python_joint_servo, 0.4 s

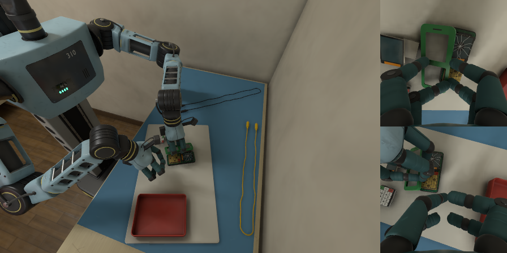R joints 32 24 -31 114 -137 89 -88, 518 -70 73, 42 41 -81, 69 -72 0, 0, tips 1 0 132, 19 12 105, -19 13 105, -19 -13 105. L joints 75 22 -79 87 -108 82 20, 525 18 36, 15 -16 -97, 70 -67 22, 30, tips 18 16 127, 19 -30 131, -19 3 119, -19 12 127. Torso joints 631. Base. Camera 715 -296 614, -26 59 -77, 90 43 3
right.servo_j([0.565, 0.425, -0.539, 1.991, -2.393, 1.550, -1.535])
right.gripper.move(0.000)
right.move_thumb(0.001, 0.000, 0.132)
right.move_index(0.019, 0.012, 0.105)
right.move_middle(-0.019, 0.013, 0.105)
right.move_ring(-0.019, -0.013, 0.105)
left.servo_j([1.313, 0.383, -1.384, 1.522, -1.884, 1.429, 0.346])
left.gripper.move(0.030)
left.move_thumb(0.018, 0.016, 0.127)
left.move_index(0.019, -0.030, 0.131)
left.move_middle(-0.019, 0.003, 0.119)
left.move_ring(-0.019, 0.012, 0.127)
torso.move(0.631)
base.move(0.000, 0.000, 0.000)

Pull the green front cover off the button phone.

right.servo_j([0.566, 0.426, -0.538, 1.990, -2.392, 1.550, -1.536])
right.move_middle(-0.019, 0.013, 0.106)
right.move_ring(-0.019, -0.013, 0.106)
left.servo_j([1.420, 0.181, -1.414, 1.237, -1.776, 1.651, 0.172])
left.gripper.move(0.017)
left.move_thumb(0.019, 0.021, 0.130)
left.move_index(0.019, -0.021, 0.130)
left.move_middle(-0.019, -0.019, 0.130)
left.move_ring(-0.019, 0.018, 0.130)
